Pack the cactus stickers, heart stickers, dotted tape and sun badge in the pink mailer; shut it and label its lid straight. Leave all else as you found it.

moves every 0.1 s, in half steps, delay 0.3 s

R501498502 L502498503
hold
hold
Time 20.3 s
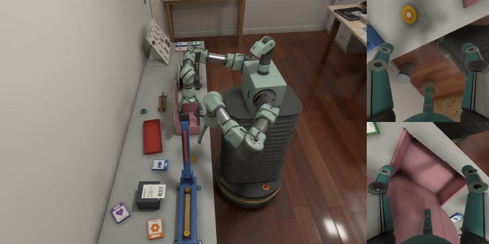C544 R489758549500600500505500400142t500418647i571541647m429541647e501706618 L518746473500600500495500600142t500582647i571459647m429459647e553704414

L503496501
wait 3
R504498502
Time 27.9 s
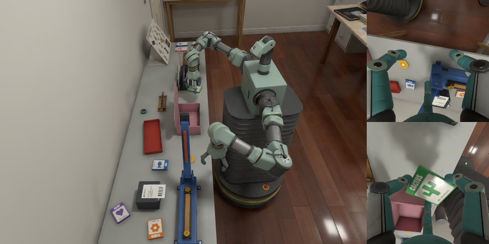C544 R498763603501600498596499471075t500455646i541523646m460523647e528705667 L519751430498599513562511422097t500557647i549472646m451472647e582720403

R508474493500482500500i484495497
hold
hold
hold
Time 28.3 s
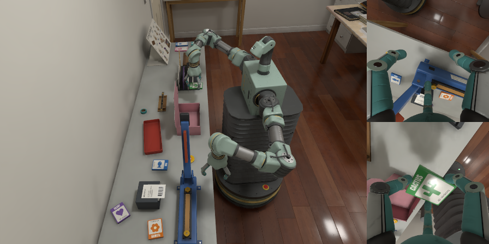C544 R500754599501600497600499494075t500456646i541523647m460523646e528699665 L518753420497599514573512433097t500557647i549472646m451472646e585720402

hold
hold
R502500503 L500496504
hold
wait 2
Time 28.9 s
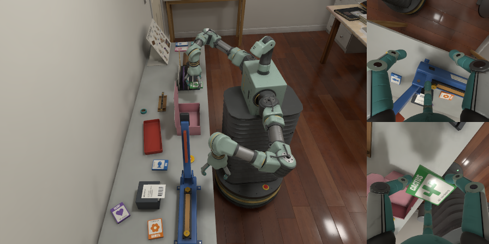C544 R501753599501600498600498497075t500456646i541524646m460523646e528699665 L518753420496599514573512433097t500557647i549472646m451472647e585720402

hold
Rt500506499i484495497m515496497 B499504497
B499511492
B498520486
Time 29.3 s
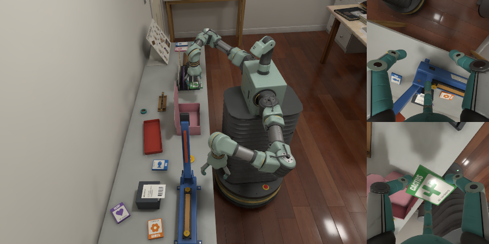C544 R501753599501600498600498497075t500456646i541524646m460523646e528699665 L518753420496599514573512433097t500557647i549472646m451472647e585720402

B497528480
B496535475
B495542470
B494548465
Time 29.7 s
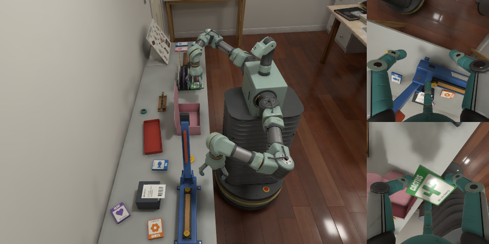C544 R503753597501600497600498494076t500456646i541524646m460524646e531699662 L515752418497599514571512431097t500557647i549472646m451472647e582720398

B494554461
B495558458
B494562455
B494565453
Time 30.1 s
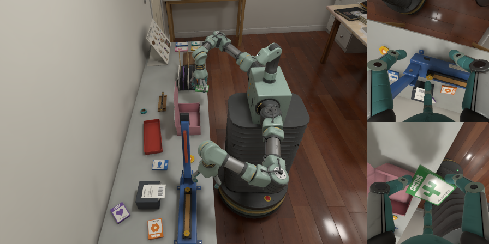C544 R511753587501600497599498484076t500456646i541524646m460524646e544699651 L506752408498599514564512424097t500557647i549472646m451472646e572720384

B494568452
B494569451
Rt500505499i483496497m516496497 B493568451
B494567451
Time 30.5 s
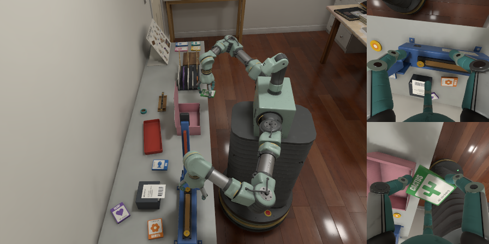C544 R520753572501600497596498471076t500456646i541524646m460524646e561699632 L491752395500599515553512416097t500557647i549472646m451472647e554720363

B494565453
B494562455
B494557458
B495552462
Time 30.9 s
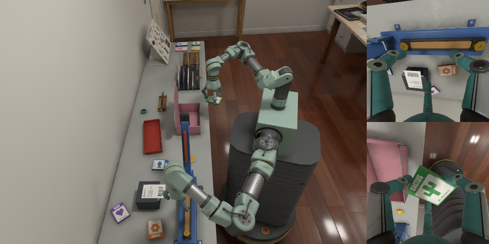C544 R528753555500600497591499457076t500456646i540524646m460524646e577699608 L473752384502599515541512410097t500557647i549472646m451472646e531720343

B495547466
B495541471
B496534476
B497526481
